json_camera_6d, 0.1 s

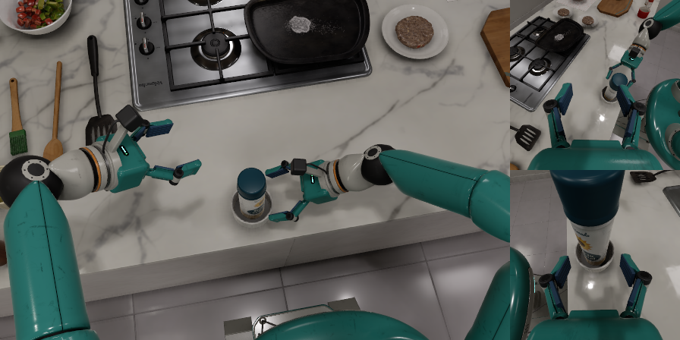R 35 52 905, -80 26 54, -6 -93 36, 82. L -121 -37 714, 67 -24 70, 57 76 -29, 74. Camera 954, 0 -35 -94
{"right": {"position": [0.035, 0.052, 0.905], "rotation": [-0.600, -0.248, -0.760, -0.065, -0.932, 0.356], "gripper": 0.082}, "left": {"position": [-0.121, -0.037, 0.714], "rotation": [0.466, -0.600, -0.650, 0.574, 0.764, -0.294], "gripper": 0.074}}

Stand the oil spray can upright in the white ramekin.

{"right": {"position": [0.075, 0.040, 0.882], "rotation": [-0.603, -0.245, -0.759, -0.068, -0.932, 0.355], "gripper": 0.082}, "left": {"position": [-0.121, -0.037, 0.714], "rotation": [0.466, -0.600, -0.649, 0.575, 0.764, -0.293], "gripper": 0.074}}
